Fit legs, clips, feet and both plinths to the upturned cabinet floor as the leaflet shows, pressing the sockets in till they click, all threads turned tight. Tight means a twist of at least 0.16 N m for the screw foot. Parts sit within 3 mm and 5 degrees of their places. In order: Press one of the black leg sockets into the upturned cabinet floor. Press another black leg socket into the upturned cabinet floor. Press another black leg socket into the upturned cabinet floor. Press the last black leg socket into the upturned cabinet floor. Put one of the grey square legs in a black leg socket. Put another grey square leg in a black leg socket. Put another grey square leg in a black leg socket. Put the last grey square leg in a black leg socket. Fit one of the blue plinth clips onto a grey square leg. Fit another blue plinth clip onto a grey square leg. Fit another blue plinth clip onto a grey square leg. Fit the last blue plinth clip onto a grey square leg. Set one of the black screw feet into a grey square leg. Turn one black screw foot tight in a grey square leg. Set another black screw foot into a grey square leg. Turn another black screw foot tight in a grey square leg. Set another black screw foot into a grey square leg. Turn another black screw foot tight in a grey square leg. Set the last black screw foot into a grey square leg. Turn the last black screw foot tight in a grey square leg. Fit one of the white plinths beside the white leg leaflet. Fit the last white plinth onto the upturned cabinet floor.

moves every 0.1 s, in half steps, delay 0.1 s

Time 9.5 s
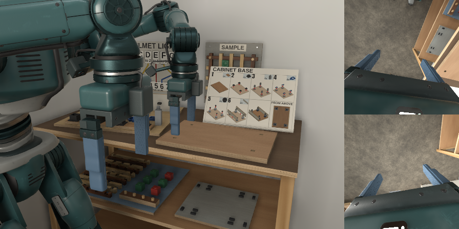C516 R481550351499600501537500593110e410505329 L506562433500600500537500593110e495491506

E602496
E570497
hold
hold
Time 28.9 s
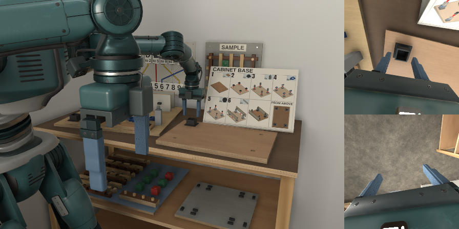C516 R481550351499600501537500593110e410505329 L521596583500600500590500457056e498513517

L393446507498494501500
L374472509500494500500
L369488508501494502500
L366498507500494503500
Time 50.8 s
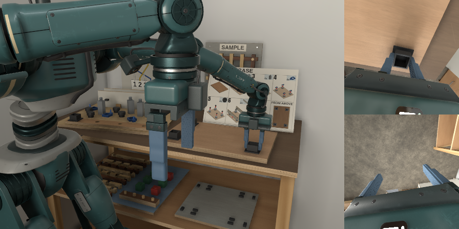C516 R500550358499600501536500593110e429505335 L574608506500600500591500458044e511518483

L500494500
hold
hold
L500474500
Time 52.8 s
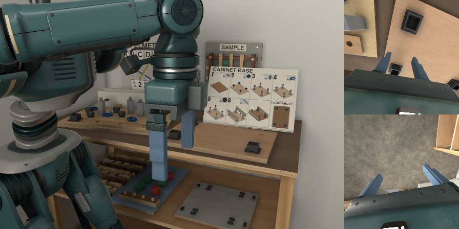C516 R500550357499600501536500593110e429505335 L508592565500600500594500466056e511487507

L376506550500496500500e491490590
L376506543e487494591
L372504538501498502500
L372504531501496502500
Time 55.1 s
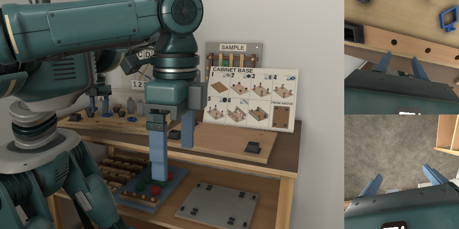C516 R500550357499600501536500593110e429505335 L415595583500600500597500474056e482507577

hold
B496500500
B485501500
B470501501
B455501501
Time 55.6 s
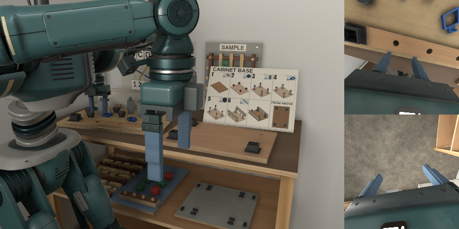C516 R497551359499600501536500593110e427505336 L412595584500600500597500474056e479507578

B446501501
B444502501
B447502501
B456502501
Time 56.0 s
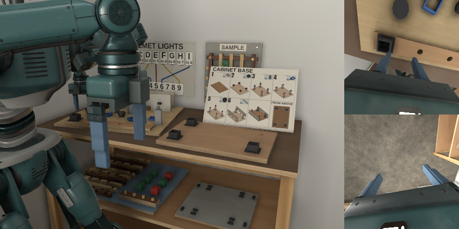C516 R476550368499600501535500594110e408505344 L390595593500600500597500474056e460507586

B468501500
L502498499 B484500500
hold
hold
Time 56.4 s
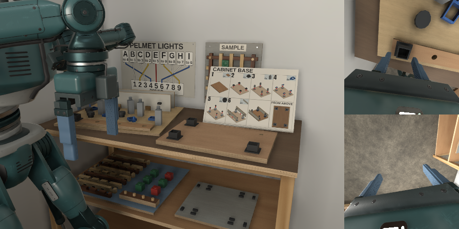C516 R465550373500600500535500594110e394505350 L378595598500600500597500474056e446507592

hold
hold
hold
hold
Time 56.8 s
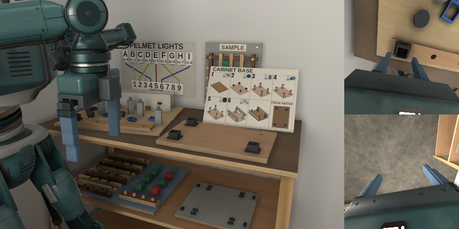C516 R466550372499600501535500594110e395505350 L379595597500600500597500474056e446507592

L504502502
L503504505
L502504503500502500500
hold
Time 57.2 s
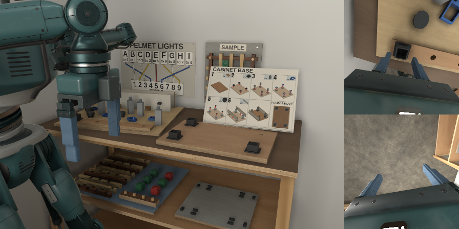C516 R466550372499600501535500594110e395505350 L380596598500600500597500474056e446507591

hold
L500500500
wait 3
L500524500
L500546500
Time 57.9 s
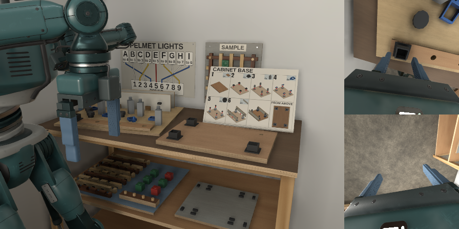C516 R466550372499600501535500594110e395505350 L380596598500600500596500473056e446507591

L500550500
L501540502
L500524500
hold
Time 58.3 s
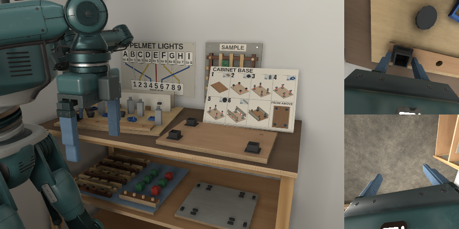C516 R466550372499600501535500594110e395505350 L380606598500600500596500473056e442509594

hold
L500500500500498500474
hold
hold
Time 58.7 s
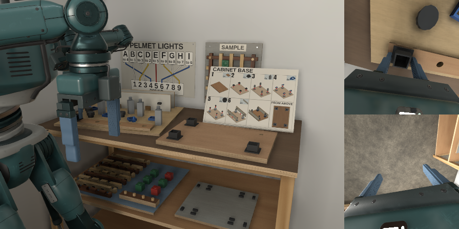C516 R466550372499600501535500594110e395505350 L380606598500600500597500474046e442509595

hold
hold
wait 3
L502482499
L509466499
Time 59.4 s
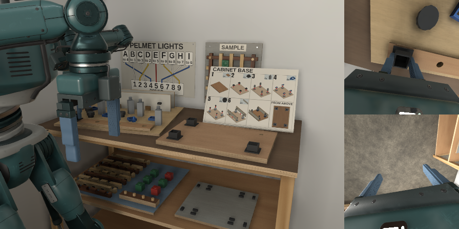C516 R466550372499600501535500594110e395505350 L380606598500600500597500474038e442509595

L539464496500502500500
L571470493500504500500
L596478490500506500500
L607484488498506501500
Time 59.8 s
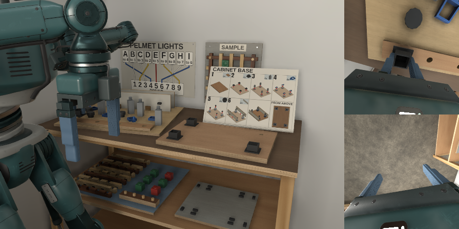C516 R466550372499600500535500594110e395505350 L388600597500600500596500473038e450504588

L611488487498506501500
L612490488500506500500
L607492488499506498500
L596492490499506498500
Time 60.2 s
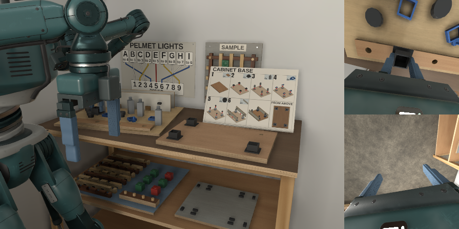C516 R466550372499600500535500594110e395505350 L411597595499600500595501469038e464493571

L574494494
L551496496500502500500
L528498497
hold
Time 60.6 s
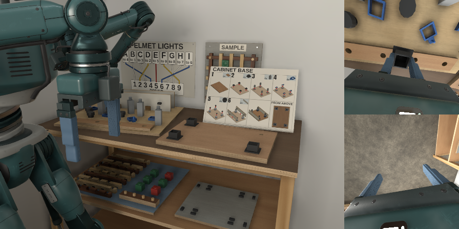C516 R466550372499600500535500594110e395505350 L427595593499600500594500466038e469488559

hold
hold
hold
B501500500
B506499500
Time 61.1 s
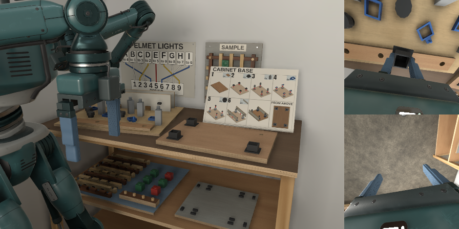C516 R466550372499600501535500594110e395505350 L428595593500600500594500466038e469487559

B516498500
B528496500
L503500498 B538495500
B547493499
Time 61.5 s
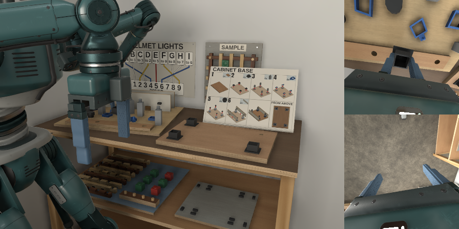C516 R473550369500600500535500594110e400505347 L435595589500600500594500466038e475487556

B555492499
B561492499
B565492500
B566491500
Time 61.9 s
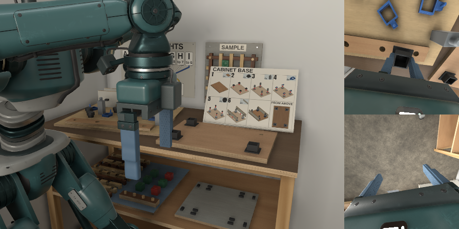C516 R494550357499600501535500594110e420505336 L457595577500600500594500465038e495487544

B566491500
B564491499
B559491499
B553492499
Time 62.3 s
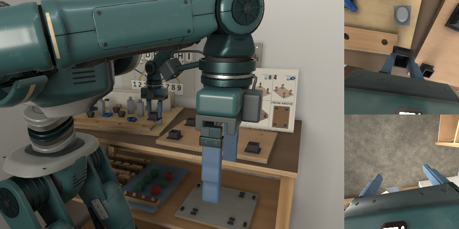C516 R519551343499600501535500594110e445505322 L482595563499600500594500465038e520487531

B545494500
B536496500
B526497500
B514498500
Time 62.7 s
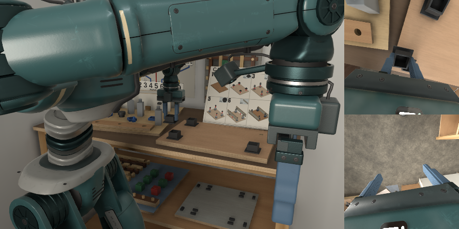C516 R535551334499600501536500593110e463505312 L499595555499600500594501465038e538487521

hold
hold
hold
hold
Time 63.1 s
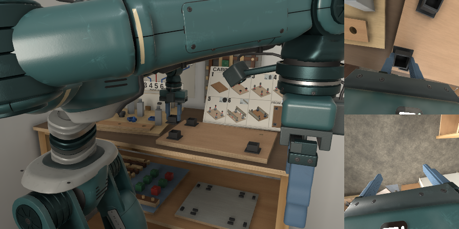C516 R536550333499600501535500594110e466505310 L500595554500600500594500465038e541487519

hold
hold
hold
L525500497
L557500493
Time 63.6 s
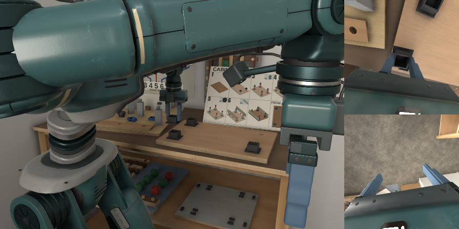C516 R537550333499600501535500593110e466505311 L500595554500600500594500465038e541487519

L589502490500502500500
L609502488500504500500
L623502485500504500500
L627502485500504500500
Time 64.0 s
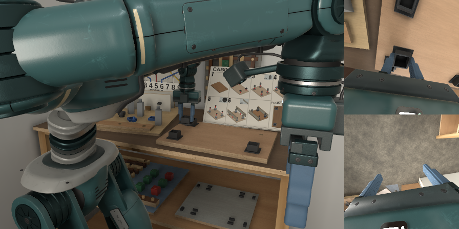C516 R537550333499600500536500593110e466505310 L517596552500600500593500464038e544485509

L630502485
L630504485499504498500
L627504485
L627502485502504499500
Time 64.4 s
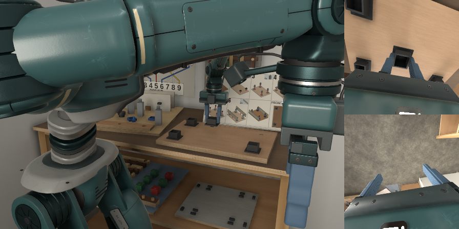C516 R537550333499600500535500593110e466505310 L545596548499600500592501461038e548489495

L630502485502504499500
L627502485
L621502487499502498500
L609502488499504498500
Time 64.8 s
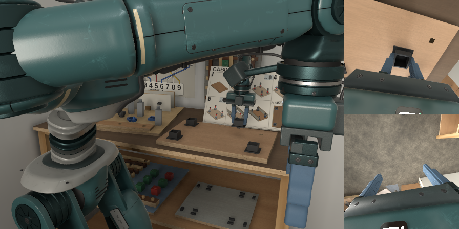C516 R537550333499600501535500593110e466505310 L572597545499600500591501459038e551498488

L581502493
L554500496
L526498498
hold
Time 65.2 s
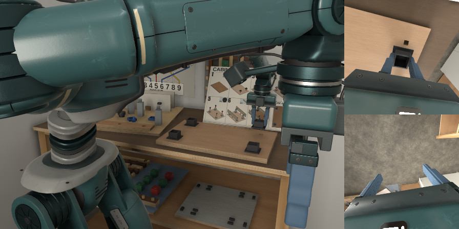C516 R537550333499600501535500593110e466505310 L590597543499600500590500457038e553506489

hold
hold
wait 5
L498500501
hold
